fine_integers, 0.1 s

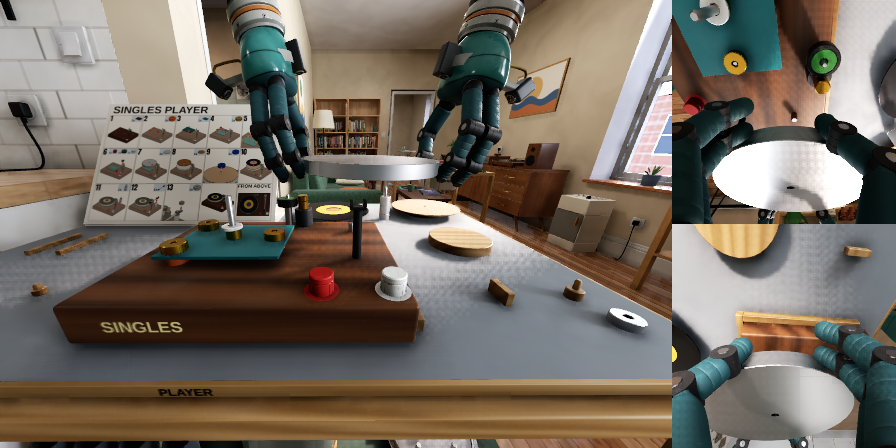R 503 -136 150, -5 25 -97, -99 -15 1, 51, tips 0 -35 145, 12 33 147, -12 33 147. L 505 51 155, -4 -24 -97, 99 -15 -1, 51, tips 0 35 145, 12 -33 147, -12 -34 147. Base. Head 0 19. Camera 193 0 177, 95 0 -32, 0 -100 0
50253,-13627,15045,-22490,19343,3019,5122,0,-3538,14535,1152,3283,14685,-1151,3304,14690,50504,5084,15493,22541,19330,-2914,5083,0,3458,14539,1152,-3266,14657,-1151,-3404,14664,0,0,0,-14,3289

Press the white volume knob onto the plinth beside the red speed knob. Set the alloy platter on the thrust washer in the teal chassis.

48376,-8714,16247,-22140,19526,2961,3619,0,-3338,14535,1152,3332,14723,-1151,2830,14546,49300,8570,16598,22788,18853,-3115,4984,0,3666,14563,1151,-3320,14627,-1151,-2809,14572,1,-4,-2,-23,3288
